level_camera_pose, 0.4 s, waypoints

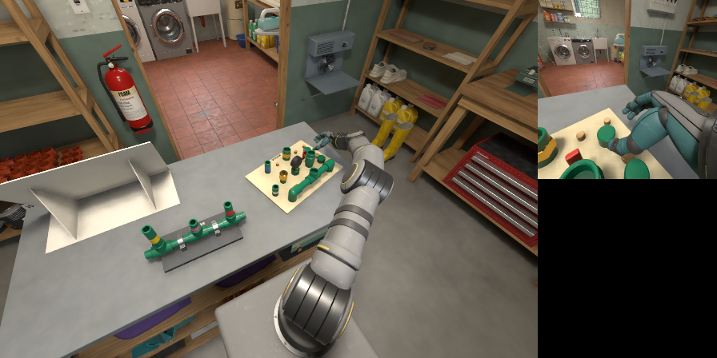R 200 629 742, -64 74 20, 29 -1 96, 46, tips 13 10 104, 20 69 106, 5 68 105. Base. Camera 1512, 0 75 66, 100 0 0
R550657436436574520529499596046t500500500i500500500m500500500 B500500500

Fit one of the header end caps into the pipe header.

R547662436436574520530500595047t500499500
